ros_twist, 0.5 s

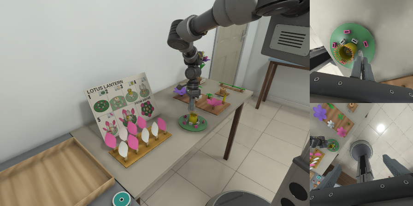R 341 -157 613, 0 0 -100, -20 -98 0, 110. L 466 197 78, -18 5 -98, 95 -25 -19, 5. Base. Camera -318 726 623, 82 -31 -49, -35 -94 0

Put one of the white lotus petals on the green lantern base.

right_twist: {linear: {x: 0.000, y: 0.000, z: 0.000}, angular: {x: 0.00, y: 0.00, z: 0.00}}
right_gripper: {position: 0.110}
left_twist: {linear: {x: 0.000, y: 0.000, z: -0.002}, angular: {x: 0.00, y: 0.00, z: 0.00}}
left_gripper: {position: 0.024}
cmd_vel: {linear: {x: 0.000, y: 0.000}, angular: {z: 0.000}}
